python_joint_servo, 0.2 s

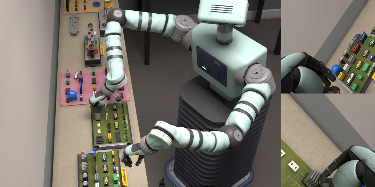R joints 104 63 -109 107 -148 78 -91, 562 -243 861, 1 0 -100, 87 -50 1, 0, tips 13 34 103, 14 43 104, 5 37 56. L joints 81 41 -24 59 101 -101 10, 678 201 1025, 0 0 -100, -71 70 0, 10, tips 13 -28 105, 18 -51 105, 4 -51 106. Torso joints 195. Base. Camera 1195 931 2160, -44 -59 -67, -80 60 0
right.servo_j([1.809, 1.099, -1.900, 1.876, -2.579, 1.363, -1.584])
right.gripper.move(0.000)
right.move_thumb(0.013, 0.034, 0.103)
right.move_index(0.014, 0.043, 0.104)
right.move_middle(0.005, 0.037, 0.056)
left.servo_j([1.412, 0.709, -0.411, 1.032, 1.761, -1.766, 0.172])
left.gripper.move(0.010)
left.move_thumb(0.013, -0.028, 0.105)
left.move_index(0.018, -0.051, 0.105)
left.move_middle(0.004, -0.051, 0.106)
torso.move(0.195)
base.move(0.000, 0.000, 0.000)

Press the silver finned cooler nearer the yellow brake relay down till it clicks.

right.servo_j([1.825, 1.114, -1.902, 1.893, -2.565, 1.379, -1.591])
right.move_thumb(0.013, 0.031, 0.103)
right.move_index(0.014, 0.047, 0.104)
right.move_middle(0.005, 0.037, 0.058)
left.servo_j([1.414, 0.713, -0.411, 1.039, 1.765, -1.771, 0.179])
left.move_index(0.018, -0.051, 0.106)
